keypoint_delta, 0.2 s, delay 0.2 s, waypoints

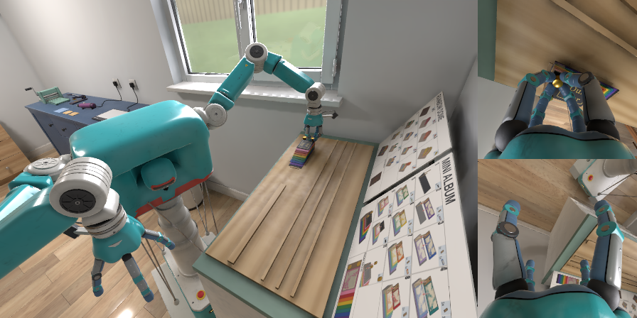R -258 403 254, -1 100 0, 80 1 60, 126, tips 0 -73 123, 72 0 123, 0 72 123, -72 0 123. L 275 542 920, 0 100 1, 61 1 -79, 13, tips 0 15 123, 13 0 124, 0 -12 123, -12 0 124. Base. Camera 611, -7 56 83, 99 13 0

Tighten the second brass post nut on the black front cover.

R499500500502500500502498500 L499500500493499509509499489t500491495i485500492m500513492r514500492 B499500500
